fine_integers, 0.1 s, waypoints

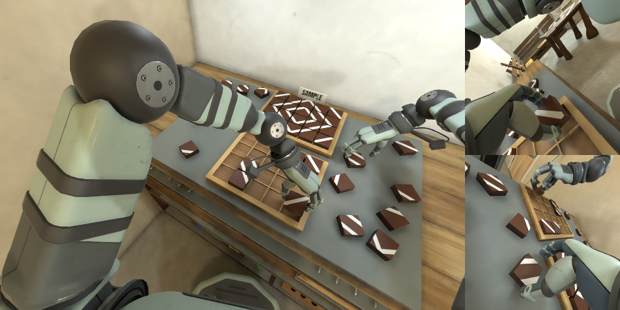R 562 -314 55, -1 0 -100, -16 99 0, 65, tips 13 0 104, 20 77 105, 5 78 105, -8 34 55. L 356 -112 78, -15 -6 -99, 36 93 -11, 45, tips 12 -9 104, 19 -66 105, 5 -66 105, -9 -36 48. Base. Camera 129 11 522, 61 11 -79, 17 -99 0
56175,-31369,5498,2443,-31272,-36,6547,1303,-14,10444,1959,7750,10516,533,7835,10542,-836,3376,5525,35649,-11169,7789,-5624,-29519,1304,4500,1208,-857,10449,1940,-6605,10517,501,-6630,10550,-875,-3555,4759,0,0,0

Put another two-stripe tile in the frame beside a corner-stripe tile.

55978,-31403,4698,2442,-31274,-34,5773,1303,436,10444,1959,7250,10517,533,7435,10542,-836,3357,5545,35649,-11169,6989,-5537,-29546,1330,3080,1366,-2530,10253,1878,-5720,10410,461,-5754,10306,-870,-3428,4871,12,9,2
